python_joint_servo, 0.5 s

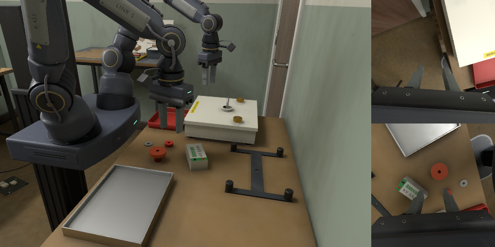R joints -26 18 -18 112 -18 56 131, 396 -186 950, 0 0 -100, -93 37 0, 42. L joints -6 19 -5 102 -22 61 -11, 437 239 960, 0 0 -100, -41 -91 0, 43. Torso joints 480. Base. Camera 572 -795 1254, -20 88 -43, 97 22 1
right.servo_j([-0.448, 0.307, -0.308, 1.953, -0.312, 0.973, 2.283])
right.gripper.move(0.042)
left.servo_j([-0.111, 0.335, -0.079, 1.788, -0.376, 1.065, -0.193])
left.gripper.move(0.043)
torso.move(0.480)
base.move(0.000, 0.000, 0.000)

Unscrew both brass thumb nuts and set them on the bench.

right.servo_j([-0.525, 0.623, -0.281, 1.452, -0.182, 1.192, 2.516])
left.servo_j([-0.071, 0.536, 0.119, 1.513, -0.438, 1.192, -0.976])
